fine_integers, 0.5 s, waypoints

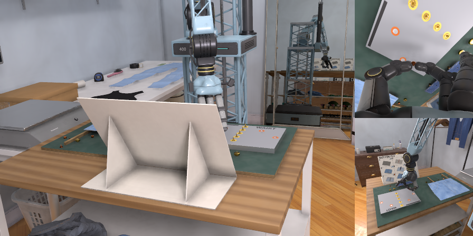R 663 259 75, 6 4 -100, 84 54 7, 5, tips 0 -16 158, 30 115 165, 0 12 160, -30 114 165. Base. Camera 1952 777 520, -86 -43 -29, -43 90 -7
66346,25930,7509,14925,27249,942,457,0,-1585,15787,3034,11462,16483,0,1202,16028,-3034,11392,16509,0,0,0

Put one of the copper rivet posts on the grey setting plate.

64499,23164,5090,15142,27178,777,114,0,-1473,15702,3034,11411,16498,0,1002,15927,-3034,11433,16473,8,1,0
